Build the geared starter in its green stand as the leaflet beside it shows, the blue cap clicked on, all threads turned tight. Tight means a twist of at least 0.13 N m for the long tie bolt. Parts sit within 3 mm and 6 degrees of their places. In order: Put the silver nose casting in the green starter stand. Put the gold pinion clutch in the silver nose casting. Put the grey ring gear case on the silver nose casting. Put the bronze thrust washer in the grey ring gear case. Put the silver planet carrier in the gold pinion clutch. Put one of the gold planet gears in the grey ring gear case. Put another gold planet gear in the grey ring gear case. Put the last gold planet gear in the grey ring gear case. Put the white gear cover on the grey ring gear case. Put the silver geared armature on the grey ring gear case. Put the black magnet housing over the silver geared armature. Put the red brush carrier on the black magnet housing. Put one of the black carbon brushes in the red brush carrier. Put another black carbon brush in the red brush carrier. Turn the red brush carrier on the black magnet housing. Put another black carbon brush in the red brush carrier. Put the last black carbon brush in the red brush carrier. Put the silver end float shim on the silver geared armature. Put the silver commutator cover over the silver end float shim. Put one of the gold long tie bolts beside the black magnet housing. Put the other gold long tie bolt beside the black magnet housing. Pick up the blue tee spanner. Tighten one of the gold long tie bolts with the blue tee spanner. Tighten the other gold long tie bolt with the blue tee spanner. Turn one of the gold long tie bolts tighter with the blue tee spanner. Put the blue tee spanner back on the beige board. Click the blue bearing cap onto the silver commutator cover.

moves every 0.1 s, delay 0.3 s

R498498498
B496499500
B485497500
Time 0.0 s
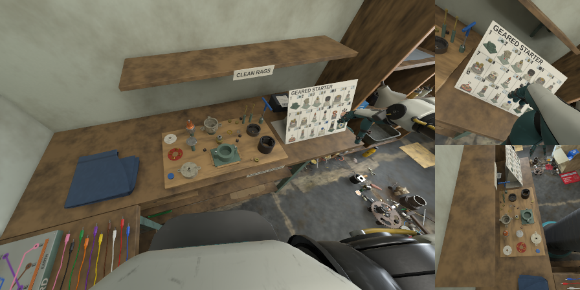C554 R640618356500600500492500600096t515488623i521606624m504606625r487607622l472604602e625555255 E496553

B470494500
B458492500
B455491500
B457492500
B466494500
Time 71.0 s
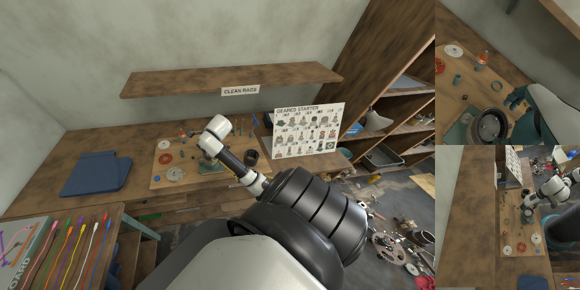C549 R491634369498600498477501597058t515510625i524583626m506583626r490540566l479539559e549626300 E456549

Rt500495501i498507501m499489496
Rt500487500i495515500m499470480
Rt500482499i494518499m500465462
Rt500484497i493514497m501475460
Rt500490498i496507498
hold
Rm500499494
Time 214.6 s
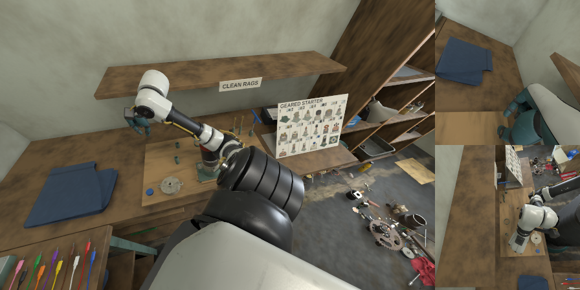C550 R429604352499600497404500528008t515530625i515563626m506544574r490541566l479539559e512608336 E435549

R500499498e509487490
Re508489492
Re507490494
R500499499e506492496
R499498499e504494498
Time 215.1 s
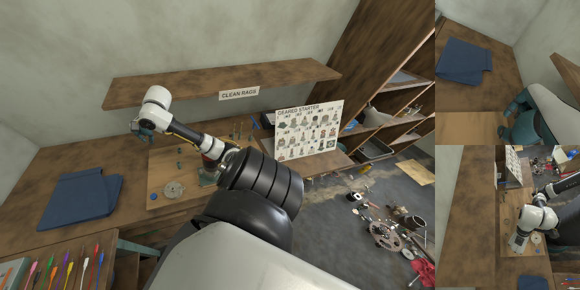C550 R428615352499600497404500528008t515530625i515563626m506544574r490541566l479539559e513614330 E435549

hold
hold
hold
hold
hold
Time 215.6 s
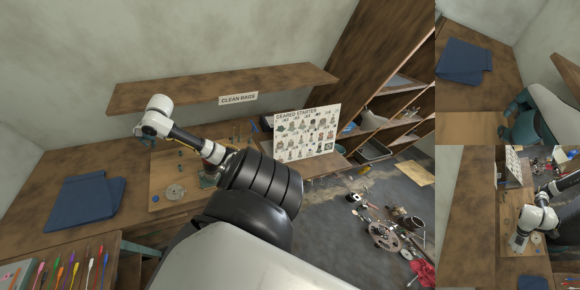C550 R427619352499600497404500528008t515530625i515563626m506544574r490541566l479539559e514616328 E435549

hold
B497498504
B490494511
B481488520
R504498499 B473483527
B467479533
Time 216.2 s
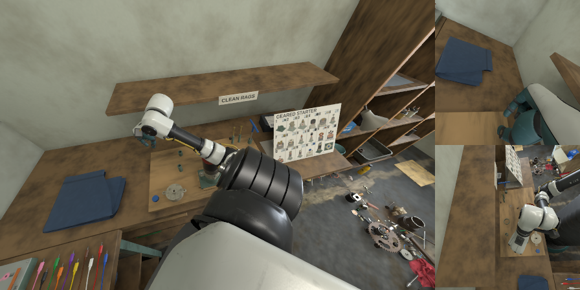C550 R427619352499600497404500528008t515530625i515563626m506544574r490541566l479539559e514616328 E435549

B463477538
B461475541
B461475542
B463476539
B467479535
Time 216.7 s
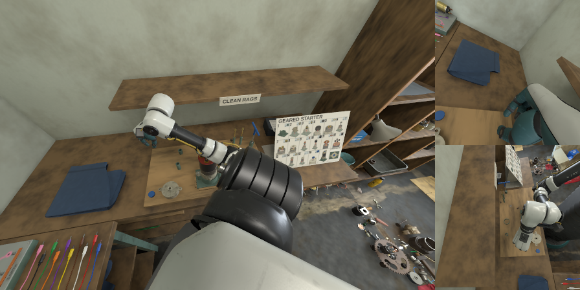C550 R428619353499600497404500528008t515530625i515563626m506544574r490541566l479539559e515615329 E435549

B473482529
B479487522
B488492512
hold
hold
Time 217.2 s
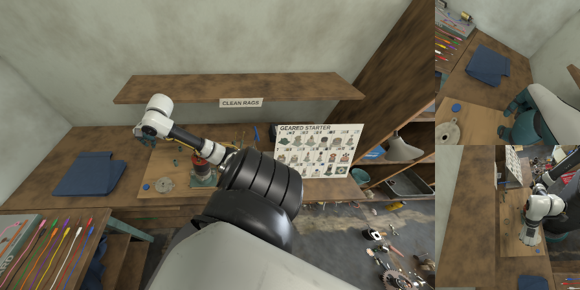C550 R427619352499600497404499528008t515530625i515563626m506544574r490541566l479539559e513616328 E435549

hold
hold
hold
hold
hold
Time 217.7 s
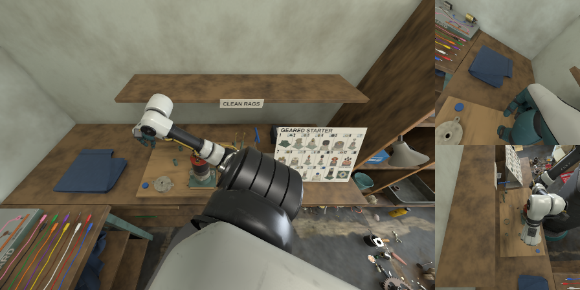C550 R427619352499600497404500528008t515530625i515563626m506544574r490541566l479539559e514616327 E435549

hold
hold
hold
R505508505497505497500t500498500i500502500
R511517512494511494500t500496500i500504500
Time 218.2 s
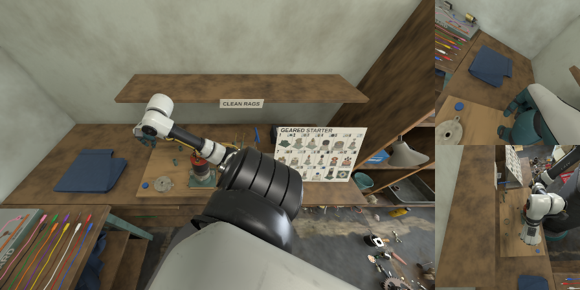C550 R427619352499600497404500528008t515530625i515563626m506544574r490541566l479539559e514616328 E435549

R515524517492515493500
R517525518493517492500
R518525518493517492500
R519524518494517492500
R520523517494517492500
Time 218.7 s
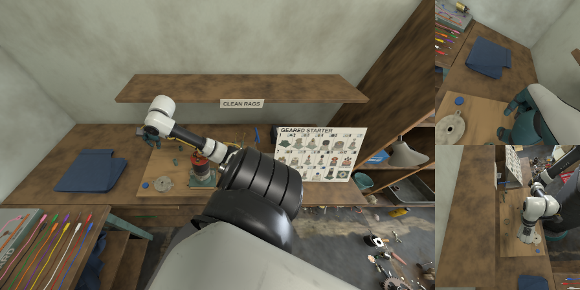C550 R432627357505599489410510541013t515527625i515566626m506544574r490541566l479539559e518614329 E435549

R521523517495518492500
R522522518495518492500
R524523518496518492500
R525522517496518493500
R526521517497518493500
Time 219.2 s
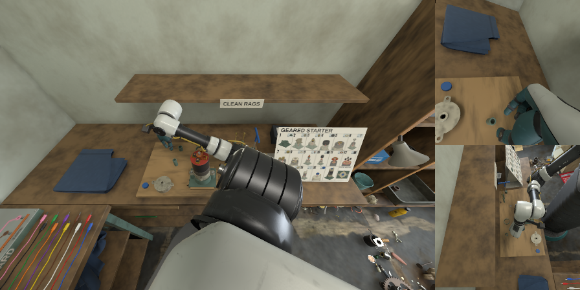C550 R442639366514596475429527565014t515526625i515567626m506544574r490541566l479539559e523613331 E435549

R527519517497518492500
R528519517498518492500
R529518516499518492500
R530518516499519493500
R530516516500519493500
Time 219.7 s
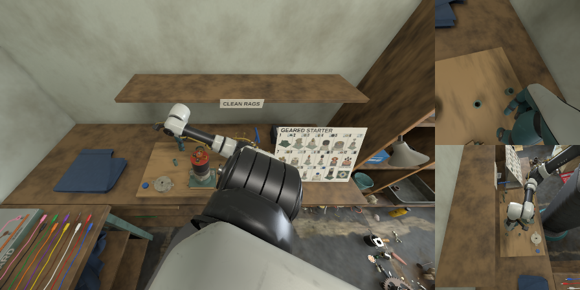C550 R454650374516592464453539580014t515526625i515567626m506544574r490541566l479539559e527611332 E435549

R531516516500519493500
R530514516501518493500
R529513517502519493500
R527511517503519494500
R526510516504519494500
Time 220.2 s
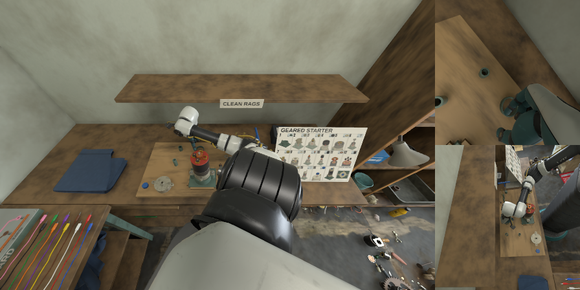C550 R469659383514589458487544589014t515526625i515567626m506544574r490541566l479539559e532608333 E435549

R526508516504518494500
R525507515504517494500
R516503510503511496500
hold
hold
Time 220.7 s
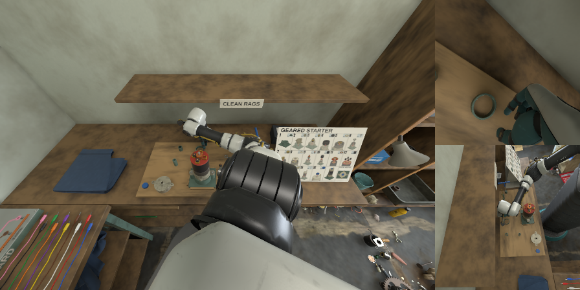C550 R483666392510590458521540589014t515526625i515567626m506544574r490541566l479539559e533607334 E435549

hold
hold
R511501506502507498500
R523504513505514496500
R531505516506518495500
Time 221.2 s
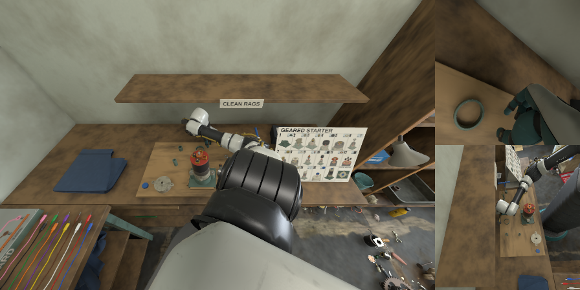C550 R487667395509591459531537588014t515526625i515567626m506544574r490541566l479539559e533607334 E435549

R532503516507518494500
R533501515507518494500
R533501514507518493500
R534500513507518493500
R535499512507518493500
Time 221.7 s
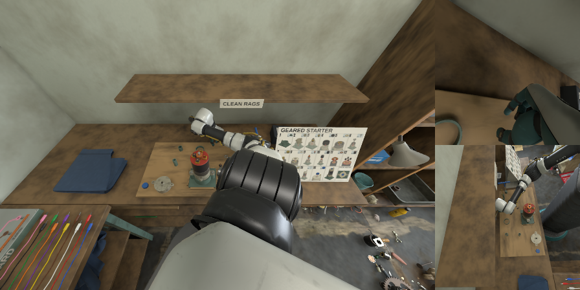C550 R497669401506593464551528581014t515526625i515567626m506544574r490541566l479539559e534606335 E435549

R537497510505517493500
R537496506502517493500
R532495499497516495500
R524495492493514497500
R513495492494509499500
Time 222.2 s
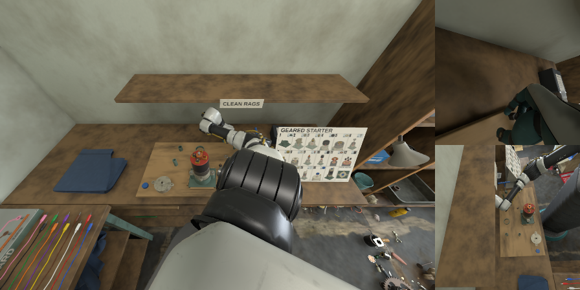C550 R515670408507596472577512563014t515526625i515567626m506544574r490541566l479539559e534604336 E435549

hold
hold
R500498498
hold
R500502497
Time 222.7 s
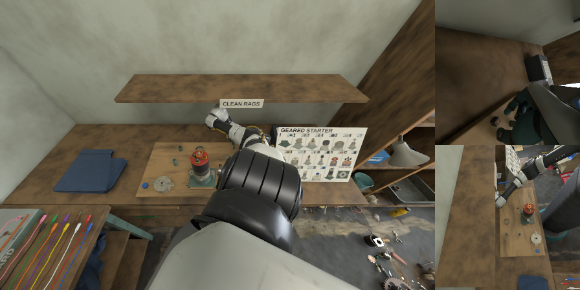C550 R525669407505593465588512546014t515526625i515567626m506544574r490541566l479539559e533601339 E435549

R500509495
R500514495
R500514497
R500510498
R500504498
R500500498500500500500
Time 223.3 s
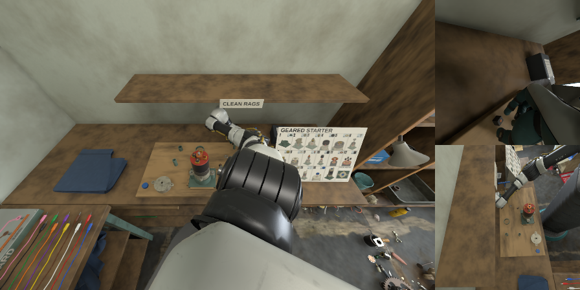C550 R525673406506593465588512546014t515526625i515567626m506544574r490541566l479539559e532603338 E435549

Ri500501500
hold
hold
R499500497
R499501497i500502500
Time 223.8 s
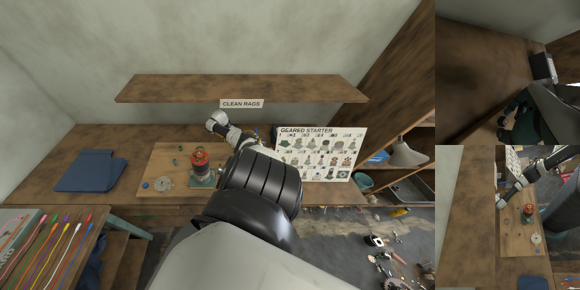C550 R525675406506593465588512546013t515526625i515566625m506544574r490541566l479539559e529605337 E435549

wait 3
Rt500506500i500497501
hold
Rt500506499i500496500
Rt500506500i501493500
Rt500505500
Rt500504500i501492499
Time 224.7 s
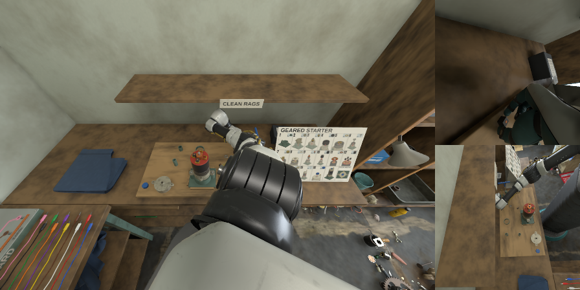C550 R526675407506594465588511546008t515531625i515565626m506544574r490541566l479539559e529605337 E435549

Rt500502499i501493498
Rt501506498i502489497m500500498r500500498l500500499
R497501497t501507497m500500497r500500497l500500497
R493497497499498501500t501508498i502489497m500500497
R487494498499497501500t501507498m500500497r500500497l501500498
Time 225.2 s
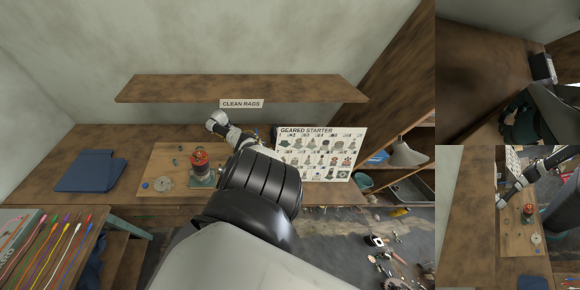C550 R526675407506594465588511546003t515535624i515562626m506544574r490541565l479539559e529605337 E435549

R480492500500495500500m500500497r500500497l501501498
R475493500500494500500t501506499i501493498m500500497l501501498
R473495495500493500500t501505499i500494498m500500497r500501498l500501498
R475497491500493500500
R478499489501494500500t502507498
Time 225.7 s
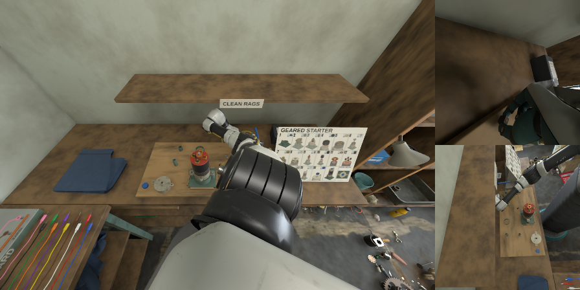C550 R520674407508593465586512550002t515535624i516561626m507544569r490541561l479540555e527605337 E435549

R481500489500495500500m500500501l500499501
R488500492500497500500
hold
hold
hold
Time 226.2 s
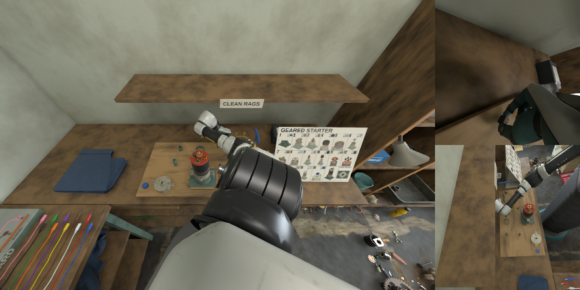C550 R509674403511593466580512559003t515535625i515561626m507544568r490541560l478540555e523610334 E435549

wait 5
R500501499500500498500
R500503498500500497500
R498502498500500497500
R499500498
hold
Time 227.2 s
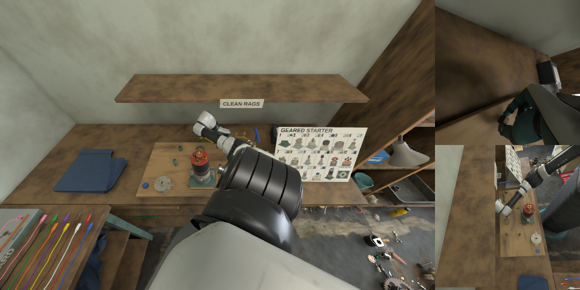C550 R509674403512593466580511559003t515535625i515561626m507544568r490541560l478540555e522610334 E435549

hold
hold
Rt500503499i500497499
Rt500501500i500501500
Rt500498500i500502500
Rt500496500i499504500
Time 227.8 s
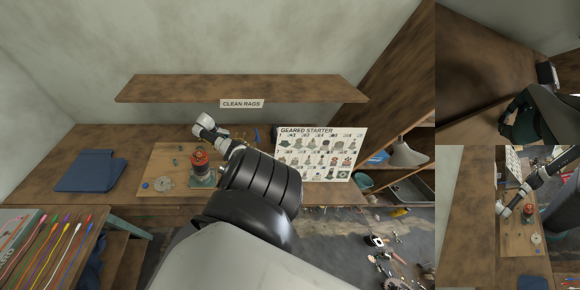C550 R509675403515593466580509559003t515535625i515561626m507544568r490541560l478540555e520611333 E435549

Rt500491500i499508500m500500501r500500502l500500501
Ri499509500m500500502l501499502
Rt500496500r500500503l501499504
Ri500505499m500500502l501499502
Rm500500502r500500502l500500502
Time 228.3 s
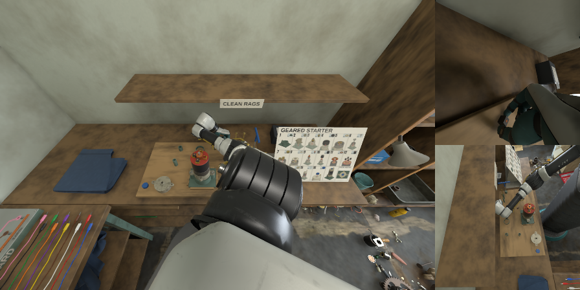C550 R509675402515593466580509559010t515530625i515564626m507544568r490541560l478540555e520611333 E435549

Ri500501500m499500502r500500502
R500494499i500497501m499500502
R500487498m500500502l500500501
R500482498r500499501
R500481498
